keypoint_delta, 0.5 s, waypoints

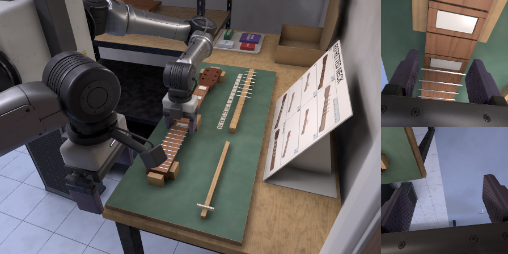R -139 364 325, 0 100 0, -29 0 -96, 94. L -35 570 729, 0 100 0, 95 0 -31, 64. Base. Camera 638, -1 62 78, 100 1 0

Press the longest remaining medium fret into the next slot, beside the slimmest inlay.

R500500500 L537477534 B500500500
